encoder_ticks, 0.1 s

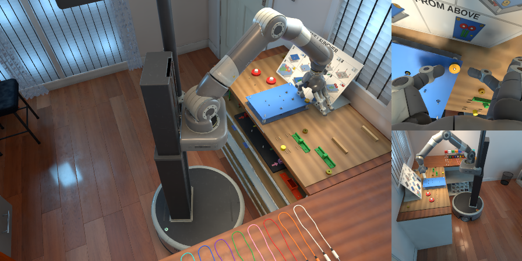R joints -31 46 -6 87 -11 55 64, 616 277 872, 2 -2 -100, 60 -80 3, 49, tips 0 -38 161, 30 122 160, 0 34 160, -30 124 157. Torso joints 757. Base. Camera 85 -848 1955, -5 65 -76, 100 1 -5
1694,2567,1983,3040,1921,2672,2771,49,0,-38,161,30,122,160,0,34,160,-30,124,157,757,0,0,2048

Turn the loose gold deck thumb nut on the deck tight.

1697,2569,1991,3043,1916,2664,2747,44,0,-37,158,30,125,156,0,30,160,-30,124,157,757,0,0,2048
